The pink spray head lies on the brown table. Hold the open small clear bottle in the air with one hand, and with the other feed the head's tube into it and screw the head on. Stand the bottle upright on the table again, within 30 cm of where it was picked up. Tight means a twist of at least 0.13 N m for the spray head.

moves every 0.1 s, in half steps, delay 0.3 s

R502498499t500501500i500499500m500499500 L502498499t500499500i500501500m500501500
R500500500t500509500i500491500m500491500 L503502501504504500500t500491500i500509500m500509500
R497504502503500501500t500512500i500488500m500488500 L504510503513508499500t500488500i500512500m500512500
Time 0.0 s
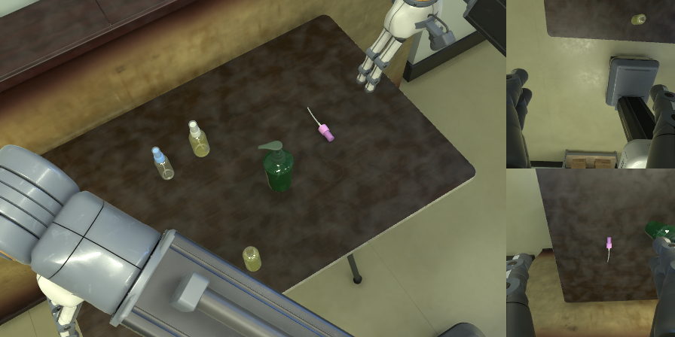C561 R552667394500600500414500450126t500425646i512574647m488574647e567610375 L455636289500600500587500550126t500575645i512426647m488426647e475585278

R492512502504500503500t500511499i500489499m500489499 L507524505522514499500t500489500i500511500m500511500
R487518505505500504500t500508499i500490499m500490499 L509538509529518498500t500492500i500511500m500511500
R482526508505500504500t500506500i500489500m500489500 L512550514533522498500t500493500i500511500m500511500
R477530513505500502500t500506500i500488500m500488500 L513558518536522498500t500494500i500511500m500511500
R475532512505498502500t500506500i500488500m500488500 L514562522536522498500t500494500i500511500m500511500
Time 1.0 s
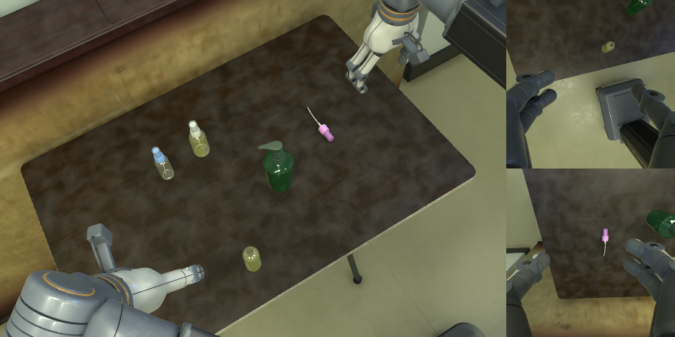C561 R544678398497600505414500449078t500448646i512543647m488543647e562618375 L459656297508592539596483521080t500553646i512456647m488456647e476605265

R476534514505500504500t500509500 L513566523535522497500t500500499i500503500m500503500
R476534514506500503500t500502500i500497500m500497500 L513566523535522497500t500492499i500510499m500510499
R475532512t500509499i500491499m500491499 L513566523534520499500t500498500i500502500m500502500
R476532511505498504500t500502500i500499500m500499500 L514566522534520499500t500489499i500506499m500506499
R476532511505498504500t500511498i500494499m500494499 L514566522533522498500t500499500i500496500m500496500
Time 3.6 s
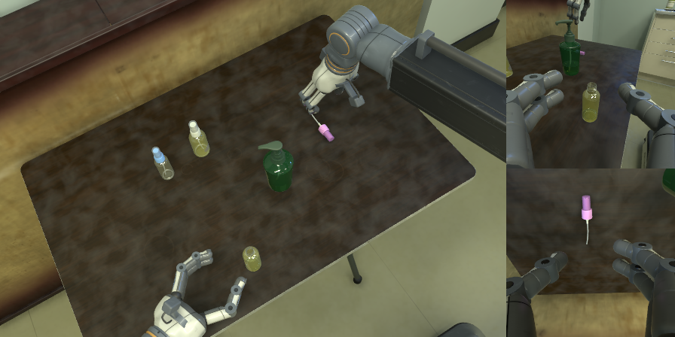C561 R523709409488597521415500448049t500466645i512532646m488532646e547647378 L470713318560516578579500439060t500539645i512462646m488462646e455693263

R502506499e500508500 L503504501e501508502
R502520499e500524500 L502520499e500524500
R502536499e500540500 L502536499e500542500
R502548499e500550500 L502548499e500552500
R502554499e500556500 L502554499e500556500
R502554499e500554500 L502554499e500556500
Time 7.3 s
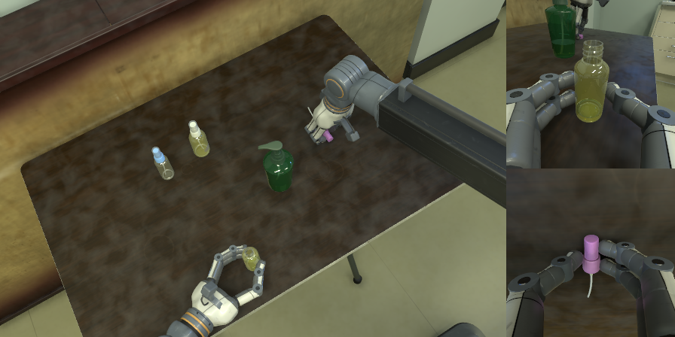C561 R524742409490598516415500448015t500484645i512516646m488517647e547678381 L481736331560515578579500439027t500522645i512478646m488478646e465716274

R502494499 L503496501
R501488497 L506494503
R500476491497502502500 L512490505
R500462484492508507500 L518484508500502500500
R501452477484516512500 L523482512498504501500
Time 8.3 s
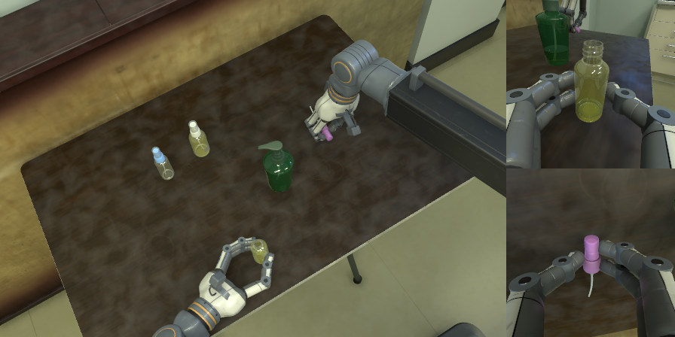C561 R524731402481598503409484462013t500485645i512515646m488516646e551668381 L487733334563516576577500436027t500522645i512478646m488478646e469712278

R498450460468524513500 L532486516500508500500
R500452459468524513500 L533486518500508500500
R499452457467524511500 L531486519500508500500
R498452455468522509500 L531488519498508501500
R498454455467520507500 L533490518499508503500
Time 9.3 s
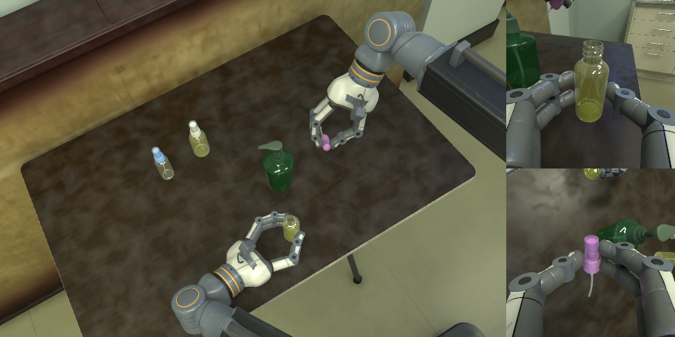C561 R521707381458584466409461516013t500485645i512515646m488516646e562655382 L502728344573518566567500426027t500522645i512478646m488478646e477706290

R498458451464516502500 L533492518500508500500
R496460452463516500500 L531492519500508500500
R497460449462516501500 L533492518501508502500
R497462449461514499500 L533492518499506503500
R498466451462512498500 L530490517498506501500
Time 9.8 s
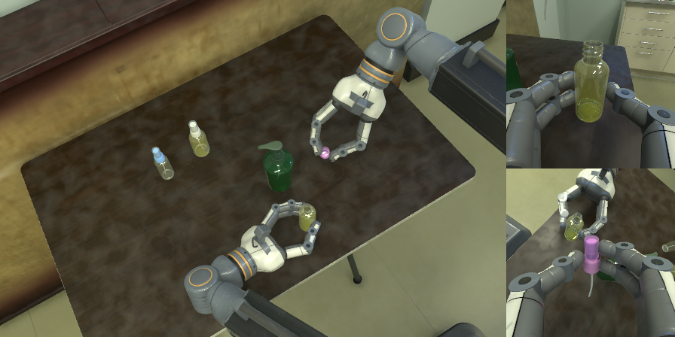C561 R520696369449570449415469542013t500485645i512515646m488516646e566654380 L511726348578519560561500421027t500522645i512478646m488478646e481705297

R497472454461512496500 L527490515500508500500
R496480461464510497500 L522492511500508500500
R498490471469506497500 L516494507500506500500
R499496482478504498500 L509494504500504500500
L505496502
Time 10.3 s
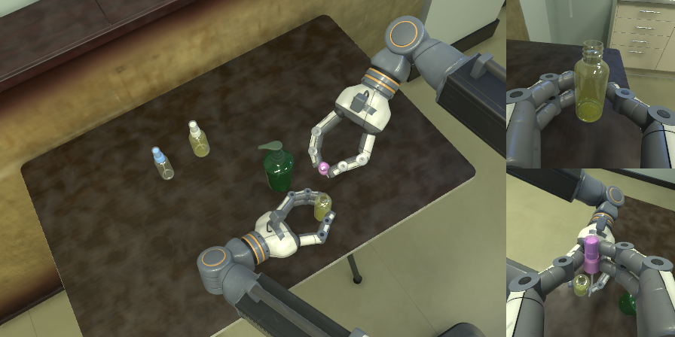C561 R519688356443551435421488560013t500485645i512515646m488516646e568655376 L518724353581520555556500417027t500522645i512478646m488478646e486703303

hold
hold
hold
hold
hold
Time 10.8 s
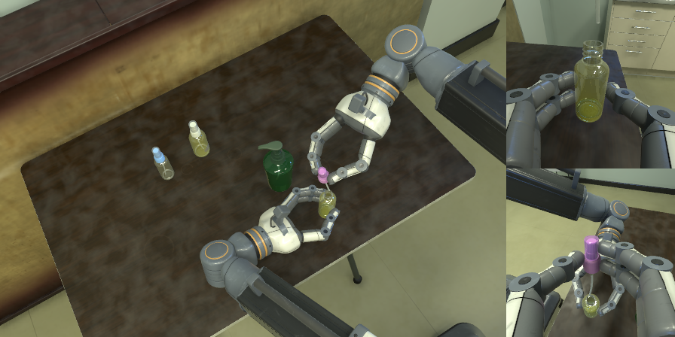C561 R518687353442543431423497563013t500485645i512515646m488516646e569659375 L520724354583520553554500416027t500522645i512478646m488478646e486702306

L499498498
hold
hold
hold
R500500500499500498500
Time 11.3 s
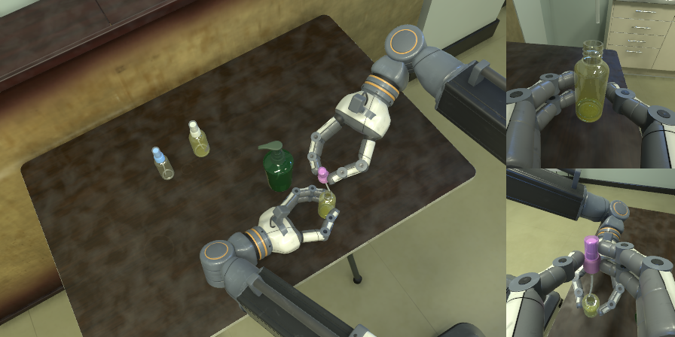C561 R518687353442543431423497563013t500485645i512515646m488516646e568659375 L520724354583520553554500416027t500522645i512478646m488478646e486702306

R497506502497502495500
R495514503496502493500
R495520503496502493500
R498528501 L501496497
R504534500
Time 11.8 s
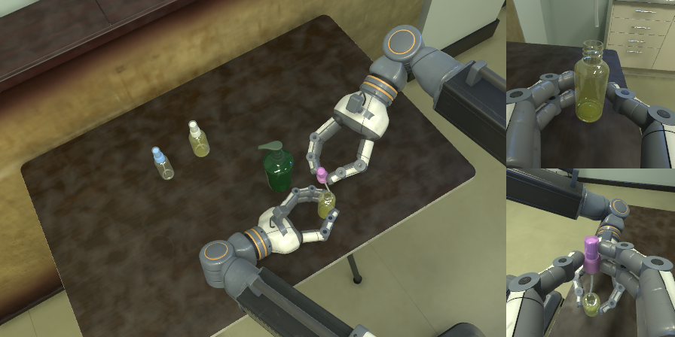C561 R517688354442543431423500564013t500485645i512515646m488516646e568660375 L520724354583520553554500416027t500522645i512478646m488478646e486702306

R509540500
R512546500
R513546502 L502498499
R513542502
R510530501
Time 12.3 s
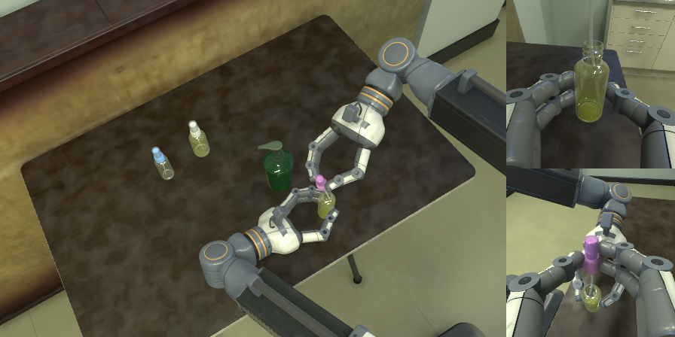C561 R518699354443544430423502564013t500485645i512515646m488516646e568669376 L519724354583520553554500416027t500522645i512478646m488478646e486702305

R507518501
R503506501
Rt500511496m500488496
hold
hold
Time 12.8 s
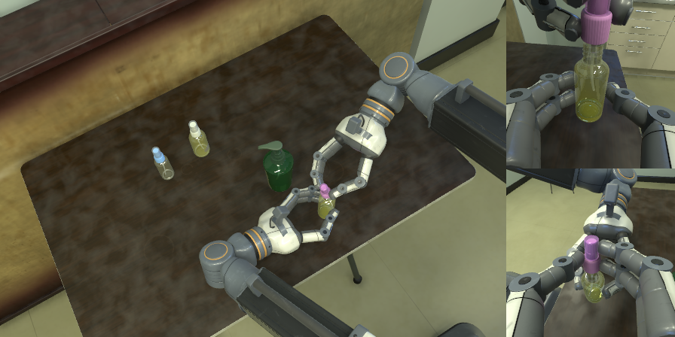C561 R520706355443544430423502564013t500485645i512515646m488516646e569675377 L519724354583520553554500416027t500522645i512478646m488478646e486702305

hold
hold
R502500499498500501500
R501500497
R502502499498500501500
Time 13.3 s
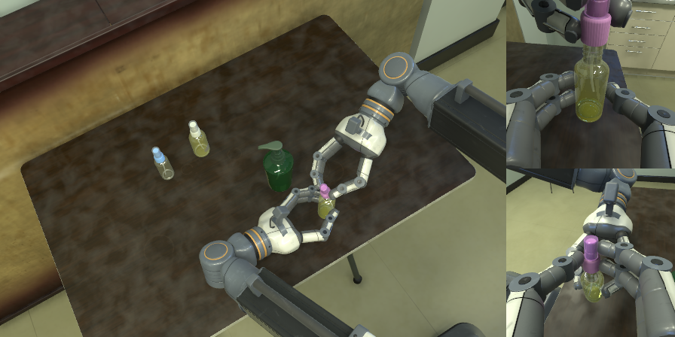C561 R520706355443544431423502564013t500485645i512514646m488516646e569675377 L519724354583520553554500416027t500522645i512478646m488478646e486702305

R502502499
R505502502
R506500503
R509500504
R509500504498500501500
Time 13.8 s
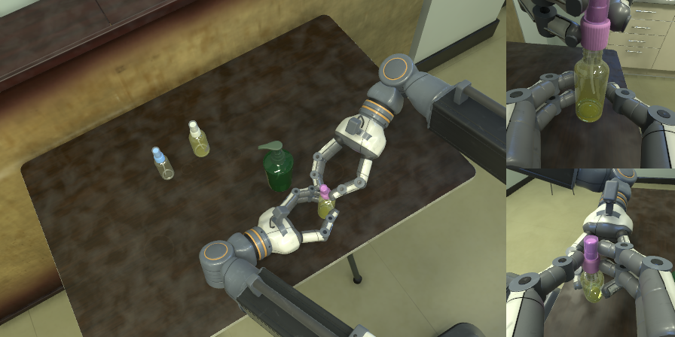C561 R520707355443543430423503564013t500485645i512514646m488516646e569676377 L519724354583520553554500416027t500522645i512478646m488478646e486702305

R506502503490500510500
R506504503481500520500
R505506502479500523500
R503506501482500521500
R501506497487500514500
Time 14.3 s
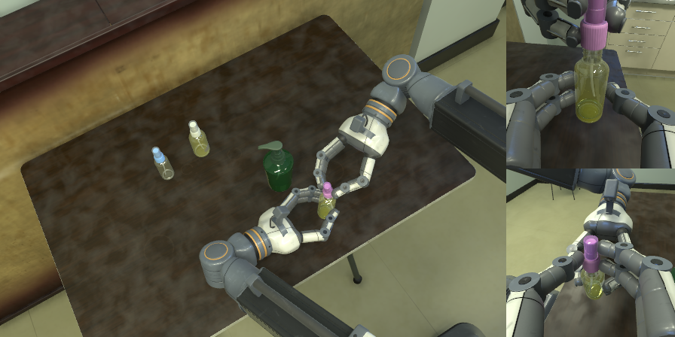C561 R521708356440534427423502564013t500485645i512514646m488516646e572682380 L520724354583520553554500416027t500522645i512478646m488478646e486702305

R500506496
R498506497497500504500
R498504497
R501502497500500500500
R501498497
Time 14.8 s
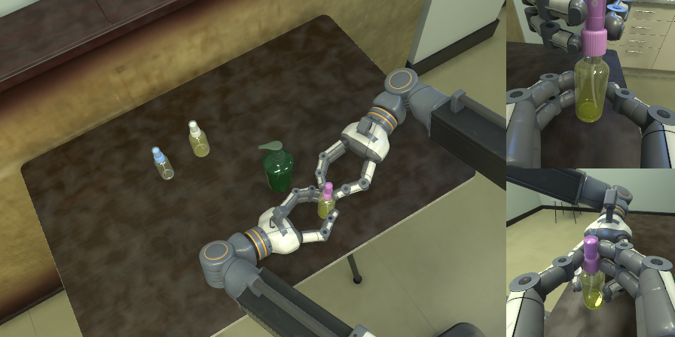C561 R521710356437520425423500564013t500485645i512514646m488516646e573691382 L519724354583520553554500416027t500522645i512478646m488478646e486702305

hold
Ri500494498
Rt500509497i500495499m500492497 Lt500486495i500511497m500512496
R502498499502500499500t500503499i500498499m500497499 Lt500482493i500515495m500515495
R502496499505500497500t500499500i500501500m500501500 Lt500481493m500516495
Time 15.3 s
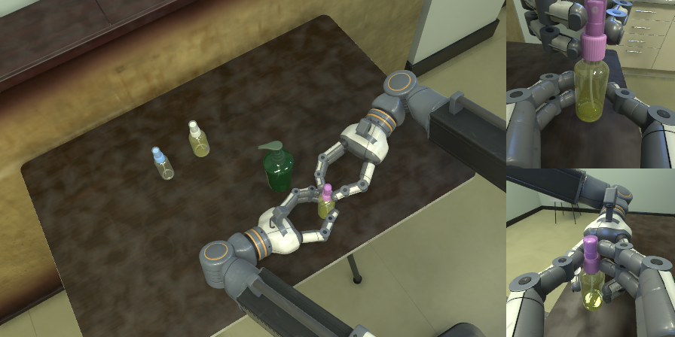C561 R521711356437520425423500564013t500485645i512514646m488516646e573691381 L519724354583520553554499416027t500522645i512478646m488478646e486703305

R502496499508500493500t500498500i500502500m500502500 Li500515495
R501496497512500489500t500497500i500503500m500503500
R501494497519500485500t500496500i500504500m500504500
R501490497525500479500t500492500i500508500m500507500
R500490496528500477500
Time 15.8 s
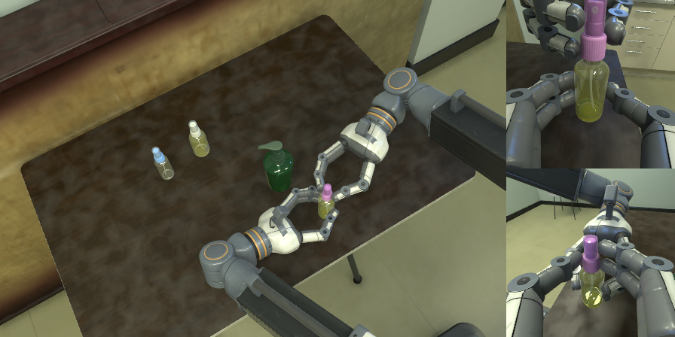C561 R521711356438527426423500564018t500482646i512516646m488518647e572688381 L519724354583520553554500416026t500522645i512478646m488478646e486702305

R497490495530500476500
R497492495530500476500
R500494496529500474500i500501501
R499494494529500474500
R497494495528500477500i500501500
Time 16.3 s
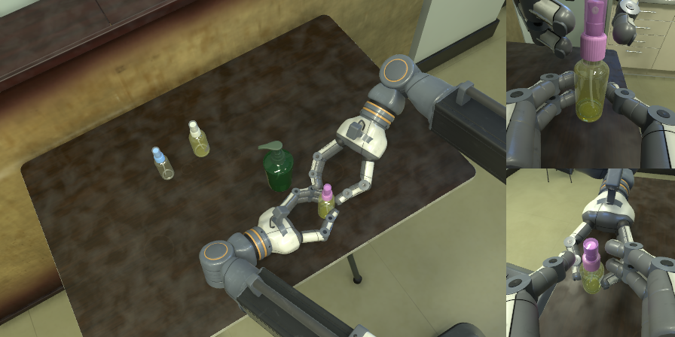C561 R521710355446555436423499564033t500474646i512524646m488525647e568672374 L519724354583520553554500416026t500522645i512479646m488478646e486702305

R497496495528500477500
R497496495529500474500
R496496493529500474500
R498496492530500476500
R499498494530500476500
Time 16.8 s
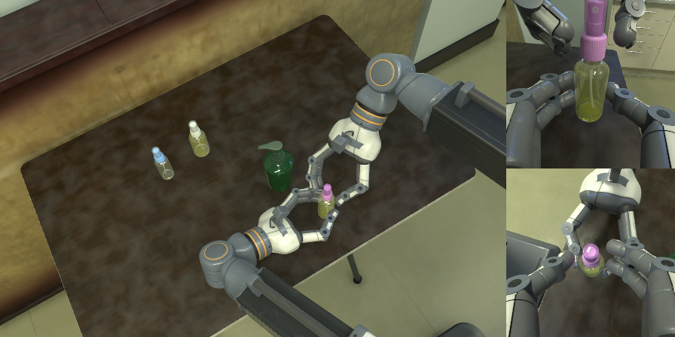C561 R520710355462580454423500564034t500474646i512525646m488525647e560660365 L519724354583520553554500416026t500522645i512479646m488478646e486702305

R499498494530500476500
R497498495528500477500
R497498495527500475500
R498500497529500474500
R498498497528500477500
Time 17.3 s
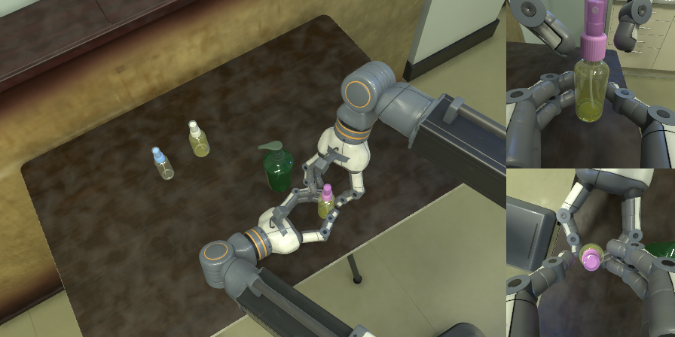C561 R520710354481595477423500564034t500474646i512525646m488525647e551652352 L519724354583520553554500416026t500522645i512479646m488478646e486702305

R500498496526500481500
R500498496519492485500
R501498497511458491500
R502498499504420495500
R503498501499398498500
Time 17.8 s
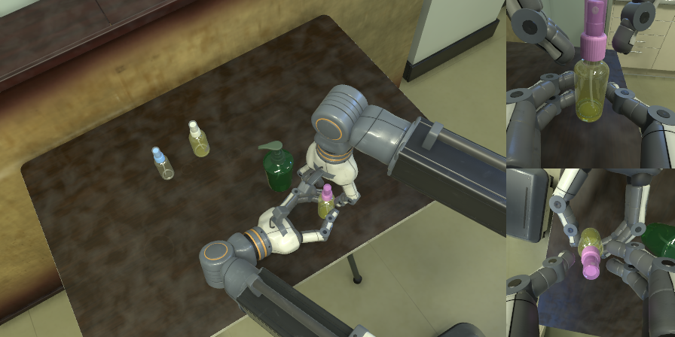C561 R520711354499600499422500562034t500474646i512525646m488525647e541650341 L519724354583520553554500416026t500522645i512479646m488478646e486702305

R503496501497394499500
R503496501498394501500
R502496499500394500500
R500498500500394500500
R500498500499394498500
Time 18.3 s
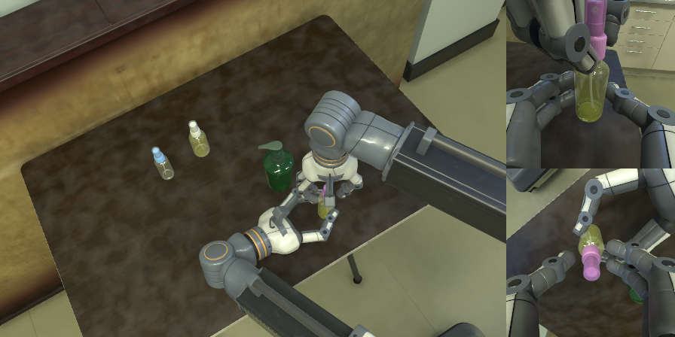C561 R520711354501600500400501493034t500474646i512525646m488525647e540650340 L519724354583520553554500416026t500522645i512479646m488478646e486702305

R502498499499396498500
R502498499499396498500
R500498500497394499500
R500496500497394499500
R502496499500394500500
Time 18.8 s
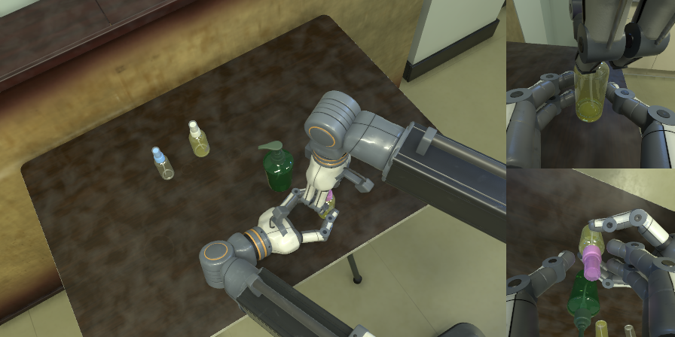C561 R520711354501600501455501411034t500474646i512525646m488525647e540650340 L519724354583520553554500416026t500522645i512479646m488478646e486702305

R501496497500394500500
R501498497499394498500
R499498498497402499500
R502498499498436501500
hold
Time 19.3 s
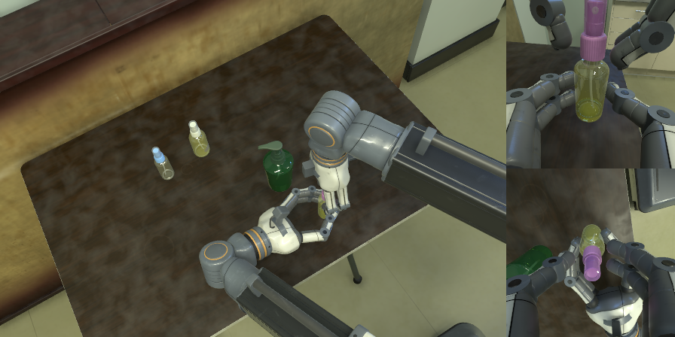C561 R519711354502600501547500412034t500474646i512525646m488525647e539650340 L519724354583520553554500416026t500522645i512479646m488478646e486702305

hold
R502496499500500500500
hold
Rt500505500i500496500m500496500
R501496497502502499500m500495500
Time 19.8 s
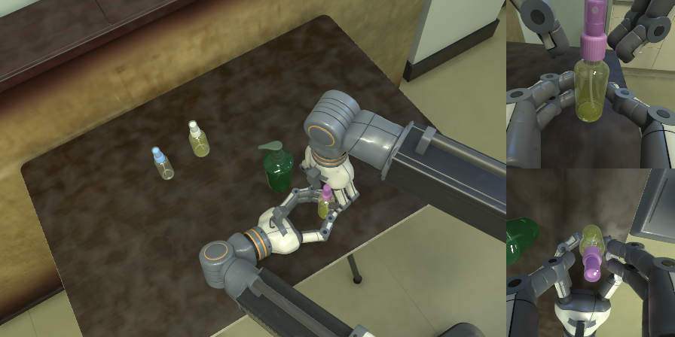C561 R519711354501600500570499428034t500474646i512525646m488525647e540650341 L519724354583520553554500416026t500522645i512479646m488478646e486702305

R501496497503504498500t500505500i500496500m500495500
R501496497503506496500t500505500i500496500m500495500
R502496499503508496500t500505500i500496500m500495500
R502496499502508499500t500505500i500496500m500495500
R502496499501510502500t500505500i500496500m500495500
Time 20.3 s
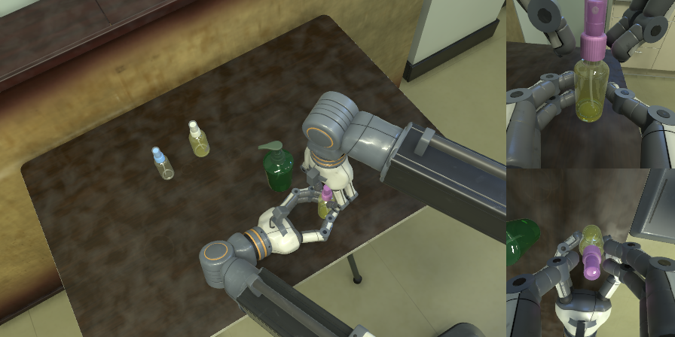C561 R519711354503600501568499427023t500480646i512521646m488520647e539650340 L519724354583520553554500416026t500522645i512479646m488478646e486702305

R502496499501516502500t500506500i500496500m500495500
R503498498500530500500t500500499i500496500m500495500
R503498498503562501500t500499499i500496500m500499499
R504498500504594503500t500507497i500498499m500497498
R502498499504608503500t500515495i500495498m500493497
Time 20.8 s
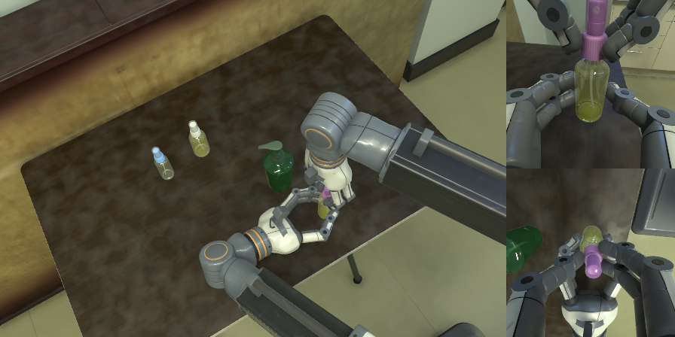C561 R519710354503600502557500418013t500485646i512515647m488514647e539650339 L520724354583520553554500416026t500522645i512479646m488478646e486702305

R502498499504612503500t500520492i500491496m500488496
R503498498504614503500t500519492i500488495m500487495
R503496498504614503500t500517492
R503496498504612503500
R503498498504612503500 L502498499498500501500
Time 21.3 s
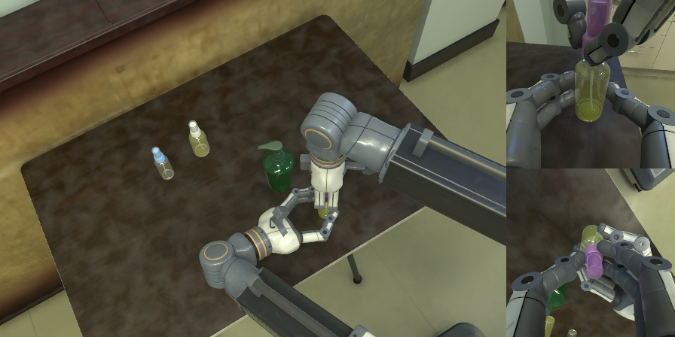C561 R519711354503600502479503402009t500487645i512515646m488513646e539650339 L519724354583520553554500416026t500522645i512479646m488478646e486702305

R503498498505614504500
R502496499505614504500
R501496497504614503500
R501496497504612503500
R501498497504612503500
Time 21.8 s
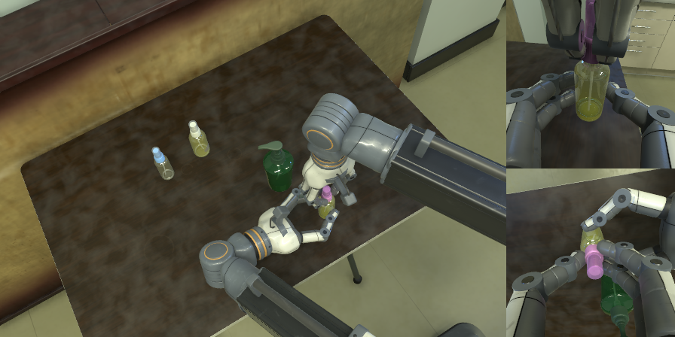C561 R520711354503600502403503476009t500488645i512515646m488513646e539650339 L519724354583520553554499416026t500522645i512479646m488478646e486702305

R502498499504614503500
R502496499504614503500
R500496500504614503500
R499496498505612504500
R499498498505612504500
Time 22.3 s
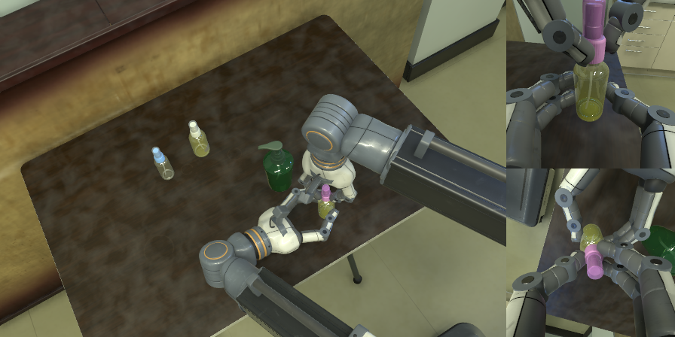C561 R520711354504600502428501570009t500488645i512515646m488513646e539650339 L519724354583520553554499416026t500522645i512479646m488478646e486702306

R502498499504614503500
R500496500504614503500
R500496500504614503500
R500496500504612503500
R501498502504612503500
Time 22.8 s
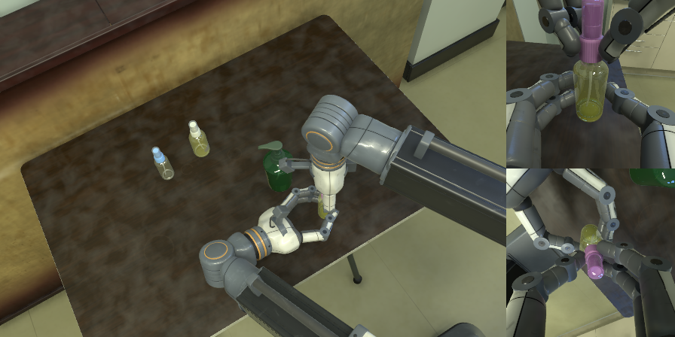C561 R520711354503600502511498599009t500488645i512515646m488513646e539650339 L519724354583520553554499416026t500521645i512478646m488478646e486702306

R501498502505614502500
R503496501505614502500
R502496499504614503500t500516493i500487494
R502496499504614503500
R503498501504606503500
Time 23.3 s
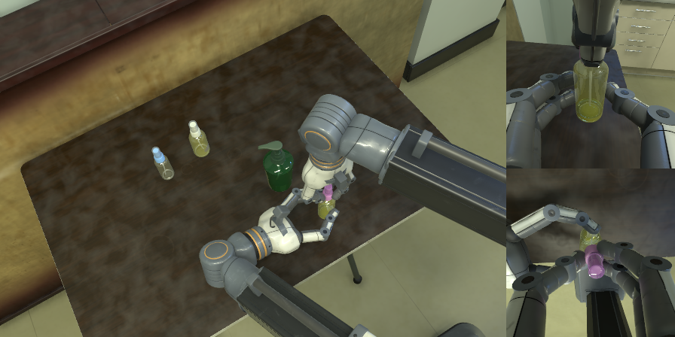C561 R519711354504600502590496543009t500488645i512515646m488513646e538650339 L520724354583520553554499416026t500521645i512478646m488478646e486702306

R502496499503568501500
R502496499
R502496499500504500500
hold
Rt500512495i500490496m500491496
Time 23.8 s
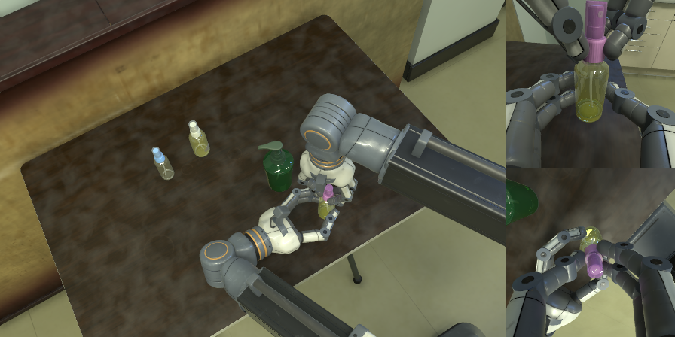C561 R519711354504600502594497465009t500487645i512514646m488512646e538650339 L520724353583520553554499416026t500522645i512479646m488478646e486702305

R503496498500498500500t500504499i500497499m500497499
R503496498500494500500t500499500i500501500m500501500
R502496499500490500500t500498500i500502500m500502500
R502496499500482500500t500497499i500503500m500503500
R503498496499448498500t500497500i500504500m500504500
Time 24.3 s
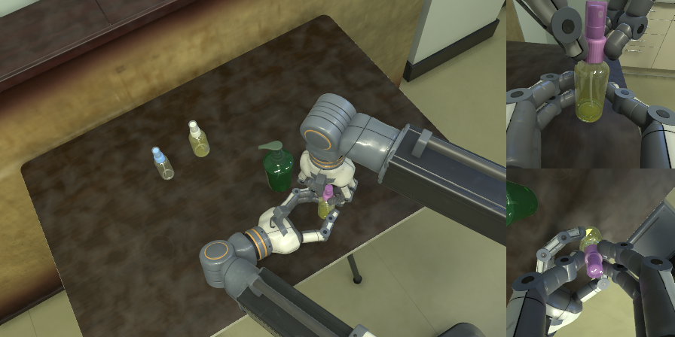C561 R519711354503600502594497465011t500486646i512515646m488513646e538650340 L520724353583520553554499416026t500522645i512479646m488478646e486702305

R502498495497410499500t500491499i500508500m500510500
R502498495496390497500t500490499i500505500
R503496496496388497500t500493500m500506500
R504496495496388497500t500498500i500501500m500502500
R505498497496386497500
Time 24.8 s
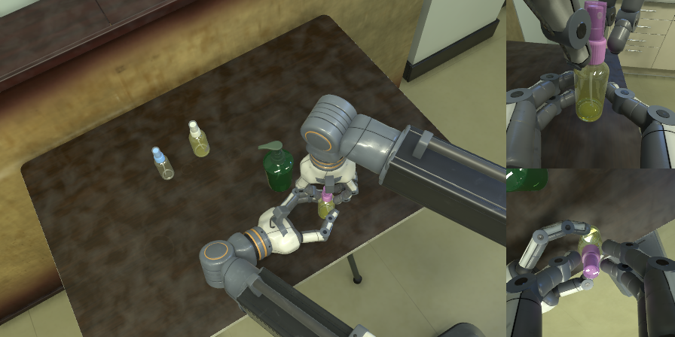C561 R519711354503600502599497512025t500479645i512521646m488520646e539650339 L519724354582520553554499416026t500522645i512479646m488478646e486702305

R505498497496386497500t500501500
R506498499496386497500
R506496499496386497500
R504496500496386497500
R504498500496388497500
